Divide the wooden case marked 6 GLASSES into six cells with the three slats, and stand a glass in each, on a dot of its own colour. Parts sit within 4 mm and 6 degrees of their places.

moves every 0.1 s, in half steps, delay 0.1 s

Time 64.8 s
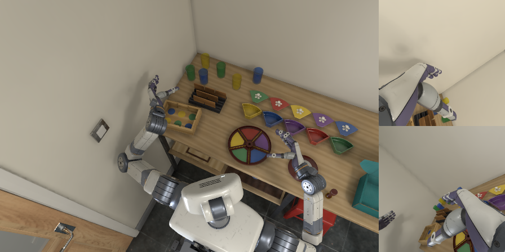C562 R559783372410507543543491590096t515488623i521606624m504606625r487607622l472604602e592840269 L445753437558516580581496442096t515512623i521394624m504394625r487393622l472396602e392812368

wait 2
Ri501500500r500489501l500498501
Ri502500500m501500500r500458494l502476507
Ri502500500m502500500r502437467l506446496
Rm502500500r503449447l507439468
Rr502477457l505461455
Rl501489465
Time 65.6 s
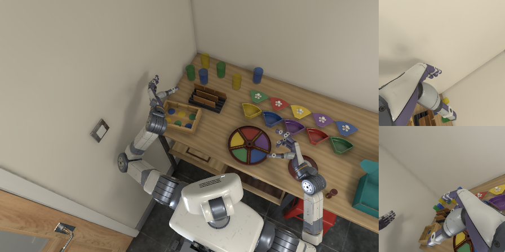C562 R559783372410507543543491590096t515488623i523605624m506606625r489543591l477550598e592840269 L445753437558516580581496442096t515512623i521394624m504394625r487393622l472396602e392812368

Rr500500496l500501484
Rr500500498
R500496500r500501495l501500497 L500496500
R500486500r500501496e500486500 L500486500e500486500
R500472500r500500498e499470498 L500472500e499472498
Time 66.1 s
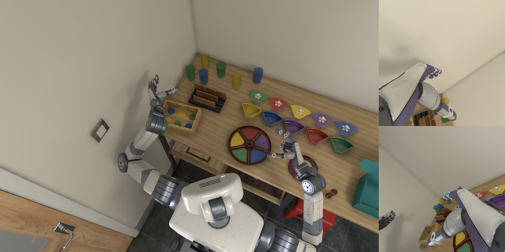C562 R559783372410507543543491590096t515488623i523606624m506606625r490540569l479539561e593840269 L445752437558516580581496442096t515512623i521394624m504394625r487393622l472396602e392812368

R500458500r500500499e500458500 L500458500e500458500
R499448498e504454505 L499448498e499448507
R500448500e505454507 L500446500e499448507
R501454502e501456502 L500452500e499452503
R501456502e501456502 L501456502e500456500
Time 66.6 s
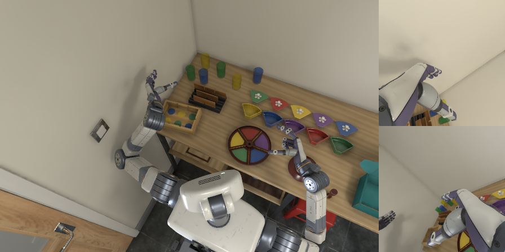C562 R559772372410507543543491590096t515488623i523606624m506606625r490540566l479539560e593830270 L445741437557516580582496442096t515512623i521394624m504394625r487393622l472396602e392801369

R500458500e499456498 L500458500e501458497
R499456498e499456498 L500458500e500458500
R500456500e499456498 L500458500e500458500
R500456500e500456500 L500456500e500456500
R500458500e499456498 L500456500e500458500
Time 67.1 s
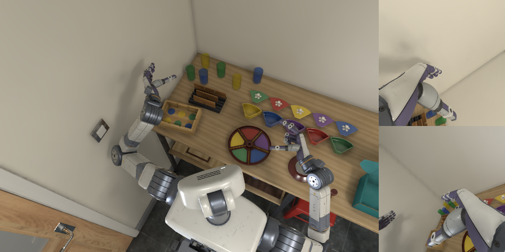C562 R559760372410507543543491590096t515488623i523606624m506606625r490540566l479539560e593819271 L445730437558516580582496442096t515512623i521394624m504394625r487393622l472396602e392789369

R500456500e500456500 L500456500e500456500
R500458500e497458499 L500458500e501458497
R500466500e493458494 L500466500e501466493
R500480500e494472490 L500482500e503480490
hold
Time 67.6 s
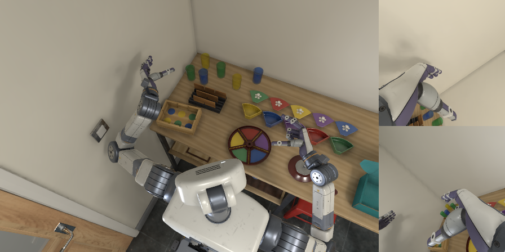C562 R559750372410507543543491590096t515488623i523606624m506606625r490540566l479539560e593808270 L445720437558516580581496442096t515512623i521394624m504394625r487393622l472396602e392779368

R500500500
hold
hold
L500498500
R503498497t500510501i500486501m500489500 L504504500498500501500
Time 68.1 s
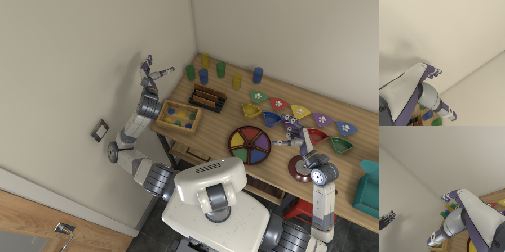C562 R559749372410507543543491590096t515488623i523606624m506606625r490540566l479539560e592806269 L445719437558516580581496442096t515512623i521394624m504394625r487393622l472396602e392778367

R508498493t500512501i500485501m500488500 L510518503494502502500
R517500484t500513501i501487500m500488500 L522542506488506503500
R530500473t500512500i501489500m500488500 L539572510482510503500
R540500465t500513500i500488500m500488500 L549590510476512505500e506520487
R543498461t500512500i500488500m500488500 L552598505474512506500e505518485
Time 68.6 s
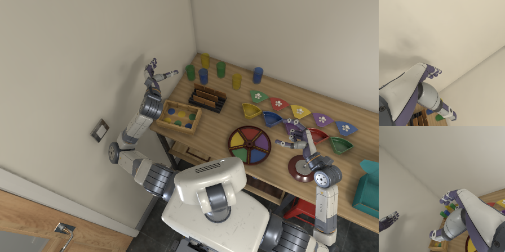C562 R562749369410507543543491590072t515503624i524588625m506591625r490540566l479539560e594805265 L449727438560523576579493440096t515512623i521394624m504394625r487393622l472396602e393780367

R541500462t500511500i500488500m500488500 L549598500474512506500e505518485
R539500463t500510500i500488500m500488500 L549600493474512506500e509522485
R541500462t500509500i500488500m500488500 L549600489474514506500e509522485
R542498464t500509500i500494500m500488500 L549598482474514506500e511522485
R542500464t500510500i500494500m500495500 L549598478474514506500e511522485
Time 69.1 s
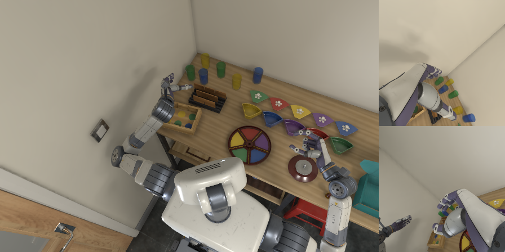C562 R573749359410507543543491590035t515520624i524568626m506572626r490540566l479539560e595803254 L462754437566542562573483434096t515512623i521394624m504394625r487393622l472396602e395786363

R541500462t500509500i500496500m500494500 L549596472474512506500e511520485
R541500462t500505499i499495499m500496499l500500499 L547596466474512504500e510522483
R539498463t500502500i500499500m500497500 L544592461475514503500e511522480
R540500465t500507498i499496499m500497499r500500499 L545592456474514506500e511524478
R542500464t500501500i500501500m500499500r500500501 L543590452476514505500e513522480
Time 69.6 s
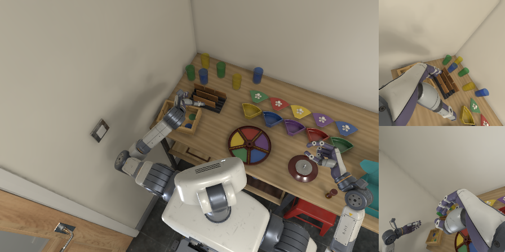C562 R583749350410507543543491590016t515530624i523561625m506562625r490540566l479539559e594802247 L475779429570557543566470431096t515512623i521394624m504394625r487393622l472396602e398792358

R541500462t500505499i500498499m500497499r500500499 L544588448476514505500e513522478
R541500462t500498501i501502501m500501501r500500501l500500501 L543588442474514504500e512522476
R541498462 L541582436475514503500e512520476
R542500464 L540580432475514503500e511520474
R540500465 L538576429475514503500e511520474
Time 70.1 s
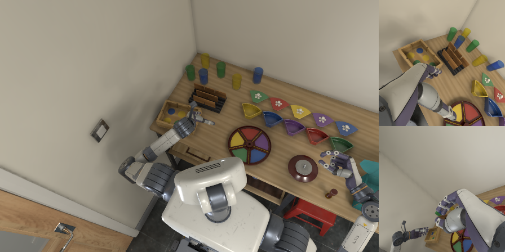C562 R594749340410507543543491590014t515533624i524561626m506561626r490540566l478539560e592801243 L486802414572567521559458431096t515512623i521394624m504394625r487393622l472396602e401798352

R542500464 L537574425475514503500
R541500462 L534572419475516503500
R541498462 L533566416475516503500
R541500462 L533562411475516503500
R541500462 L532558409477514503500
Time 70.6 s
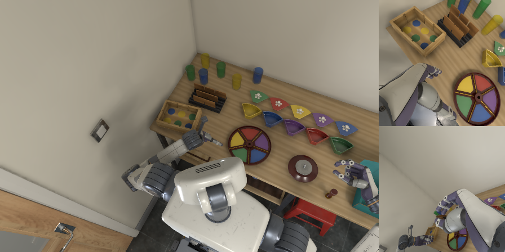C562 R604749331410507543543491590015t515532624i524562626m506562626r490540567l478539560e592799240 L495821393571570497552445434096t515512623i521394624m504394625r487393622l472396602e404803344

R537500468 L527550418480514504500
R527500476 L518534439486510502500
R516500487 L509520464492506501500e501502493
L505508485496502500500
R500498500
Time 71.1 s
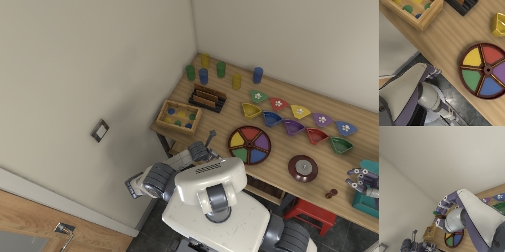C562 R612749323410507543543491590015t515532624i524562626m506562626r490540567l478539560e594798239 L501832375568570480546437438096t515512623i521394624m504394625r487393622l472396602e407806337

hold
hold
B500500501
B500501506
B500501513
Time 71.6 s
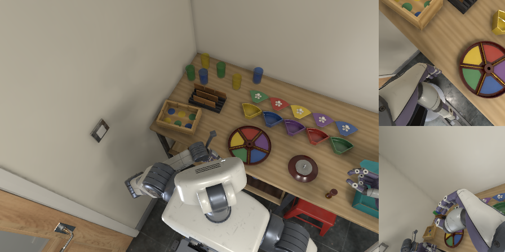C562 R612749323410507543542491590015t515532624i524562626m506562626r490540567l478539560e594798239 L501832374568570479546436439096t515512623i521394624m504394625r487393622l472396602e407806338

B500502521
B500503529
B500504536
B500504543
B501505549
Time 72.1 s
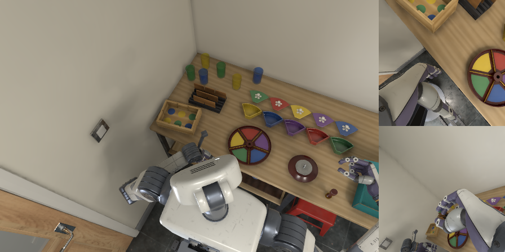C562 R606749335406507534534491594015t515532624i524562626m506562626r490540567l478539560e596798248 L491832376570570486552436443096t515512623i521394624m504394625r487393622l472396602e401806331

B501505555
B501506561
B502507567
B502508572
B502509577
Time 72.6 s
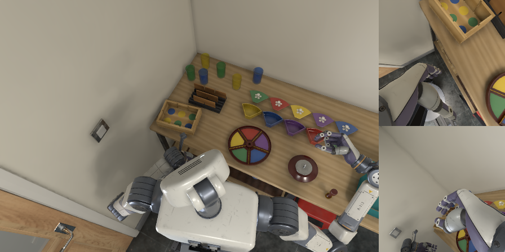C562 R590749361401507513513491599015t515532624i524562626m506562626r490540567l478539560e598798272 L468832375572570501563436456096t515512623i521394624m504394625r487393622l472396602e390806314

B504509579
B505509582
B505509585
B505509587
B506509589
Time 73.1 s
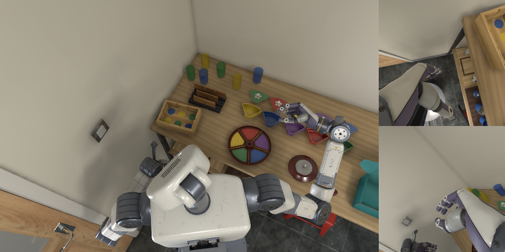C562 R558749390401507484484491598015t515532624i524562626m506562626r490540567l478539560e592798306 L438832369568570521573436476096t515512623i521394624m504394625r487393622l472396602e381806287

B507509590
B507509588
B508508587
B509507586
B508506585
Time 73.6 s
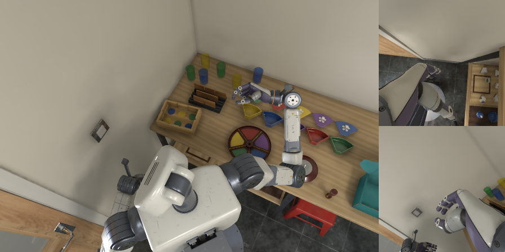C562 R516749411411507454454491588015t515532624i524562626m506562626r490540567l478539560e575798342 L408832353558570542577436500096t515512623i521394624m504394625r487393622l472396602e380806258

B508506581
B508505577
B508504574
B507503570
B506502565
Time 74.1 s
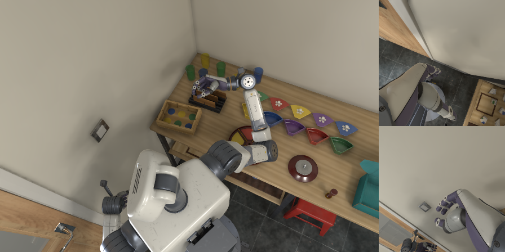C562 R476749419428507431431491572015t515532624i524562626m506562626r490540567l478539560e550798370 L388832333544570557574436521096t515512623i521394624m504394625r487393622l472396602e388806234

B506502558
L502500499 B505502552
B505501547
B504500540
B503501532
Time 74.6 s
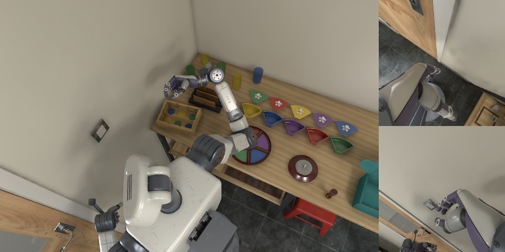C562 R448748418442507419418491557015t515532624i524562626m506562626r490540567l478539560e530798385 L379832318532570564568436535096t515512623i521394624m504394625r487393622l472396602e399806219

B502501524
B502500517
B501500510
hold
hold
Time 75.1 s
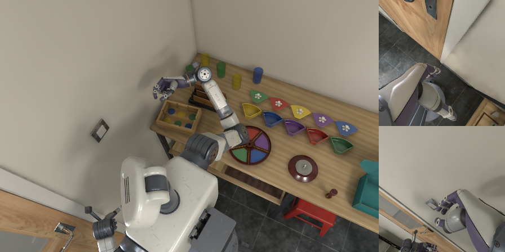C562 R438749417448507415415491551015t515532624i524562626m506562626r490540567l478539560e521798390 L377832312528570566566436540096t515512623i521394624m504394625r487393622l472396602e404806214

hold
hold
hold
hold
hold
R501498502496500501500
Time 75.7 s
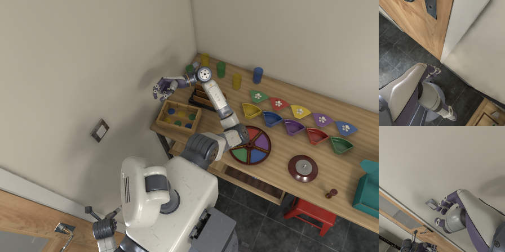C562 R439749417448507415415491552015t515532624i524562626m506562626r490540567l478539560e521798390 L377832312528570566566436540096t515512623i521394624m504394625r487393622l472396602e404806214

R500492506488502503500
R501486513480504504500
R501480519470504506500
R504476526461506509500e503504490
R507472534452506511500e506504487
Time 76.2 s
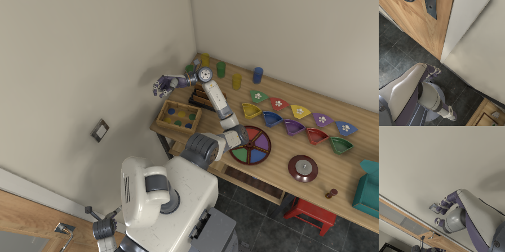C562 R439745420446491416416497555015t515532624i524562626m506562626r490540567l478539560e520799389 L377832312528570566566436540096t515512623i521394624m504394625r487393622l472396602e404806214

R513468542442506512500e503506486
R517466553433504516500e500510483
R522470566424504520500e499512481
R531476578416502523500e500512478
R540484589409498526500
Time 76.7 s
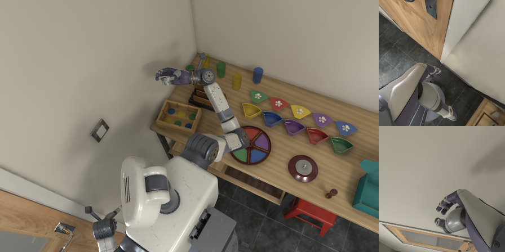C562 R443735435448441439418517554015t515532624i524562626m506562626r490540567l478539560e521801386 L377832312528570566566436540096t515512623i521394624m504394625r487393622l472396602e404806214

R549494601402496531500
R559510608398492537500
R569532617392490543500
R575556621391486550500
R581580621388484558500
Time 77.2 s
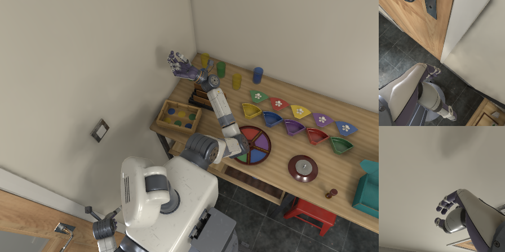C562 R459736465476404511407526526015t515532624i524562626m506562626r490540567l478539560e520804380 L377832312528570566566436540096t515512623i521394624m504394625r487393622l472396602e404806214

R585606615386484565500
R586630601387486572500
R583650583390488579500
R579666567391490587500
R569666548398494590500
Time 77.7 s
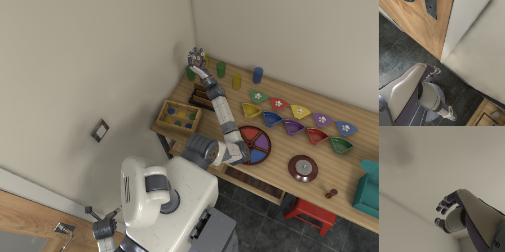C562 R482769494517456588403478508015t515532624i524562626m506562626r490540567l478539560e521806372 L377832312528570566566436540096t515512623i521394624m504394625r487393622l472396602e404806214

R557654529406500592500
R545634514413504589500
R530604505421508583500e505500496
R522578500428512579500e511494506
R516554498437518573500e512490514
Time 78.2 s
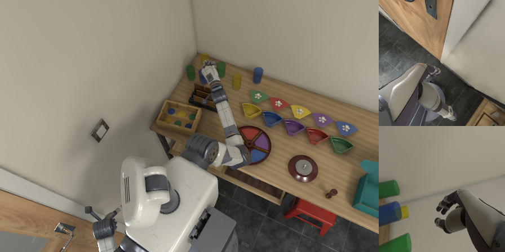C562 R494807499517546587442433547015t515532624i524562626m506562626r490540567l478539560e522807367 L377832312528570566566436540096t515512623i521394624m504394625r487393622l472396602e404806214

R510540492441522567500e513488516
R506532487444524564500e513488516
R501524482449526560500e511488517
R503522480453528554500e511488517
R502518478455530548500e511488517
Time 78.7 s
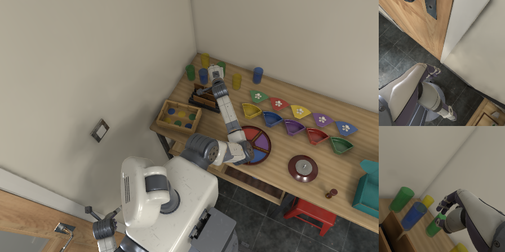C562 R495818495492585552492447584015t515532624i524562626m506562626r490540567l478539560e525805371 L377832312528570566566436540096t515512623i521394624m504394625r487393622l472396602e404806214

R501516476459530542500e510488515
R499512477463528536500e510488513
R500510478467526531500e509490511
R500506478472524526500e507492512
R501504480477522522500e506492509
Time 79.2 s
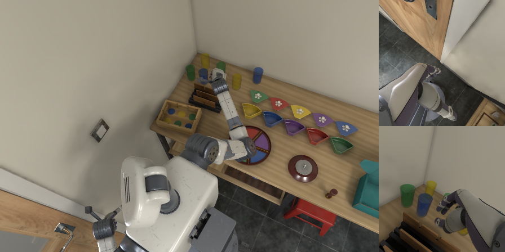C562 R495822488471592528528481594015t515532624i524562626m506562626r490540567l478539560e528802375 L377832312528570566566436540096t515512623i521394624m504394625r487393622l472396602e404806214

R502502484479520517500e506492509
R501504487484516513500e505494507
R501502491489510509500e504496505
R500502494493506505500e501498504
R501500497
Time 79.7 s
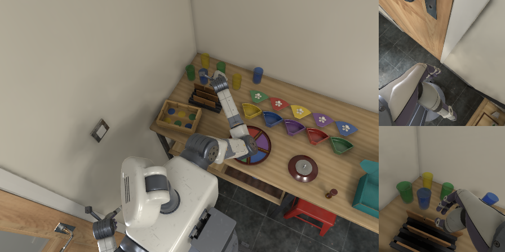C562 R494822484462591519542499591015t515532624i524562626m506562626r490540567l478539560e529800376 L377832312528570566566436540096t515512623i521394624m504394625r487393622l472396602e404806214

hold
hold
R498514501498500501500
R496528501
R493542503
R491546506
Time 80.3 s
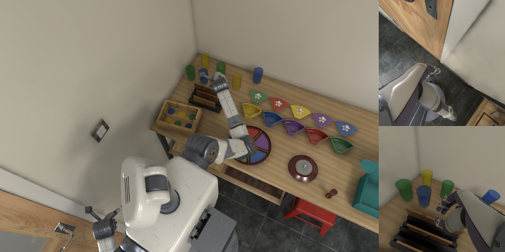C562 R494826484462591518543500590015t515532624i524562626m506562626r490540567l478539560e528801376 L377832312528570566566436540096t515512623i521394624m504394625r487393622l472396602e404806214

R491546506
R493540503
R492534501
R494526502
R496516501
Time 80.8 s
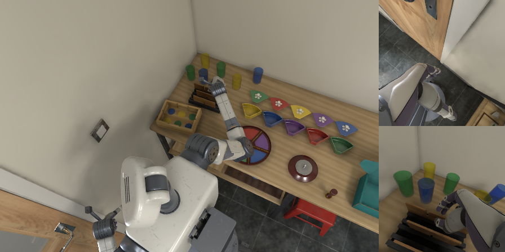C562 R492836485462591518543500590015t515532624i524562626m506562626r490540567l478539560e525803375 L377832312528570566566436540096t515512623i521394624m504394625r487393622l472396602e404806214

R498506501
hold
hold
Rt500505500i500493500m500494500
hold
Rt500505500i500493499m500494499
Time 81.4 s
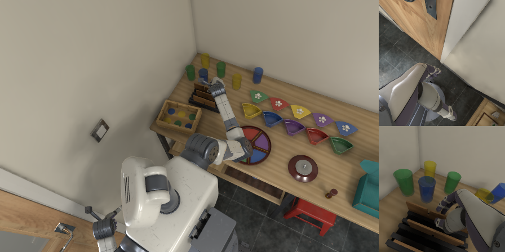C562 R492838485462591518543500590013t515533624i524561626m506561626r490540567l478539560e524804375 L377832312528570566566436540096t515512623i521394624m504394625r487393622l472396602e404806214

Rt500505500i499493499m500494499
Rt500504500m500494500
Rt500505498i499497499m500498499r500500499
Rt502518493i498493497m500494496r500500497l501501498
Rt504529486i497488494m499489492
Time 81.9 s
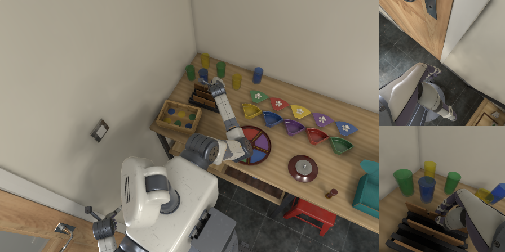C562 R492837485462591518543500590001t515537625i524553626m506553626r490540567l478539560e524804375 L377832312528570566566436540096t515512623i521394624m504394625r487393622l472396602e404806214

Rt504530485i496485493m499487492r500500497l501500497
Rt504530485i496484492m499486492r500500497l501500497
Rr500500497
Rr500500497l500500498
Ri496485493r500500497l500500498
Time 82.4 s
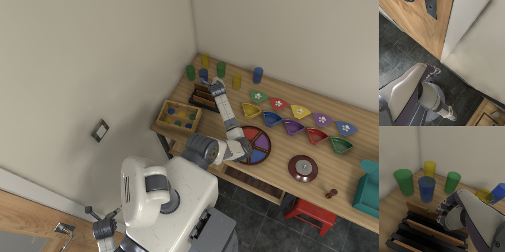C562 R492838485462591518543500590000t515539624i524552625m502553624r490540562l479539556e524804375 L377832312528570566566436540096t515512623i521394624m504394625r487393622l472396602e404806214

Rl502498502
Rm504487493
Ri492486493
Rl501498503
hold
Ri491485493l502498503
hold
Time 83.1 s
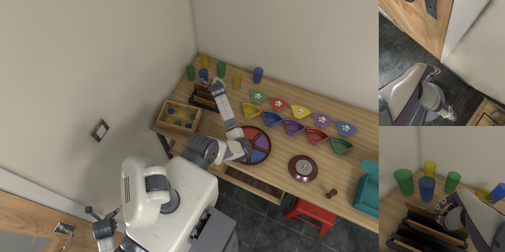C562 R492838485462591518543500590000t516538624i528551625m501552624r490540559l480536559e524804375 L377832312528570566566436540096t515512623i521394624m504394625r487393622l472396602e404806214

hold
hold
hold
R500482500
R500460500
R500430500
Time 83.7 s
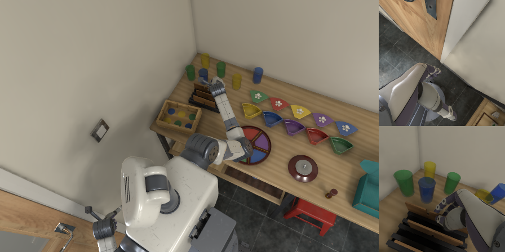C562 R492835485462591518543500590000t516538624i528551625m501552624r490540559l481535560e524804375 L377832312528570566566436540096t515512623i521394624m504394625r487393622l472396602e404806214

R499410498e522478521
R493402494e522476523
R481412484500498500500
R458434465500496500500
R437460446498496501500
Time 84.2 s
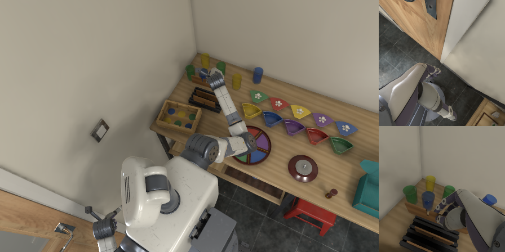C562 R489814483462591518543500590000t516538624i528551625m501552624r490540559l481535560e528799380 L377832312528570566566436540096t515512623i521394624m504394625r487393622l472396602e404806214

R420486431498494501500
R417504428500494500500e485520474
R414514427500494500500e482522471
R416518426498494501500e478522472
R414518427498494501500e474524474
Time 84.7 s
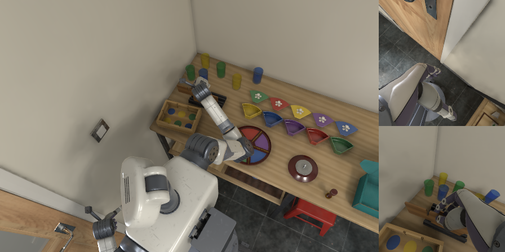C562 R469812466461591516539500592000t516538624i528551625m501552624r490540559l481535560e525803375 L377832312528570566566436540096t515512623i521394624m504394625r487393622l472396602e404806214

R417518428500494500500e472522474
R420522431500494500500e472522473
R430528438500494500500e472520473
R450532456e481516475
R473532476
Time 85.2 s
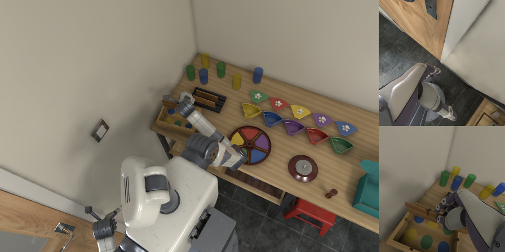C562 R449818448461591514534500594000t516538624i528551625m501552624r490540559l481535560e517809368 L377832312528570566566436540096t515512623i521394624m504394625r487393622l472396602e404806214

R490522491498498501500
R497508499
hold
hold
R500502500
R500506500499500503500
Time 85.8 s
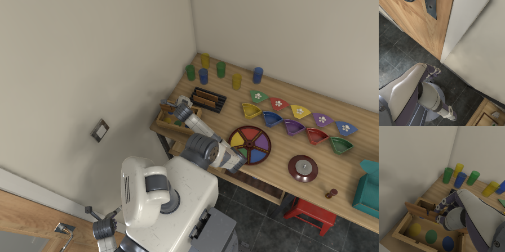C562 R447822446460591513534501594000t516538624i528551625m501552624r490540559l481535560e516810365 L377832312528570566566436540096t515512623i521394624m504394625r487393622l472396602e404806214

R503512501498502505500
R503512501
R503512501
R500512500
R500512500
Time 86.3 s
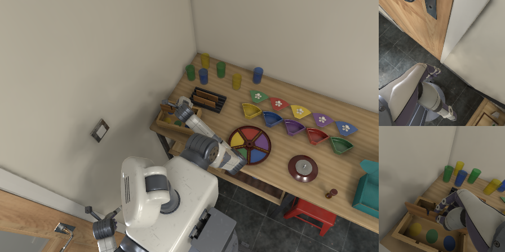C562 R447824446458590513534502594000t516538624i528551625m501552624r490540559l481535560e516811364 L377832312528570566566436540096t515512623i521394624m504394625r487393622l472396602e404806214

R500512500
R500512500
R500512500
R500512500
R500512500
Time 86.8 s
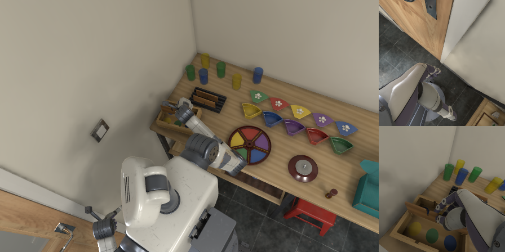C562 R447827447458590513534502594000t516538624i528551625m501552624r490540559l481535560e516811362 L377832312528570566566436540096t515512623i521394624m504394625r487393622l472396602e404806214

R500512500
R500512500
R502512499
R502512499
R500512500
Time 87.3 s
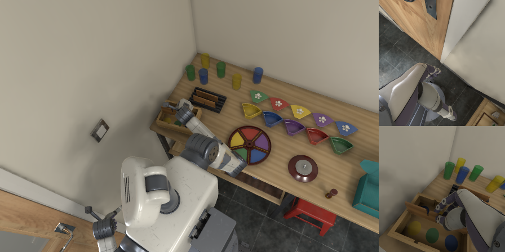C562 R447830447458590513534502594000t516538624i528551625m501552624r490540559l481535560e516811361 L377832312528570566566436540096t515512623i521394624m504394625r487393622l472396602e404806214

R500496500
hold
hold
hold
hold
hold
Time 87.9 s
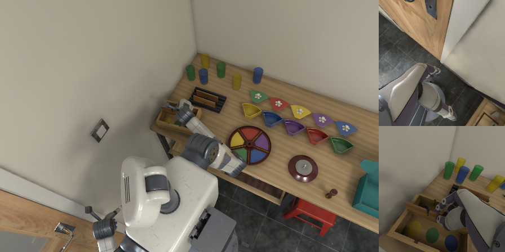C562 R447830447458590513534502594000t516538624i528551625m501552624r490540559l481535560e516811361 L377832312528570566566436540096t515512623i521394624m504394625r487393622l472396602e404806214

R502502499
R502506499
R502510499
R502514499
R502514499
R502514499
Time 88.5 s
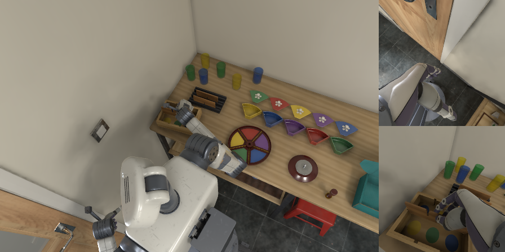C562 R447832447458590513534502594000t516538624i528551625m501552624r490540559l481535560e516811360 L377832312528570566566436540096t515512623i521394624m504394625r487393622l472396602e404806214

R502512499
R502512499
R502512499
R502514499
R502514499498502501500
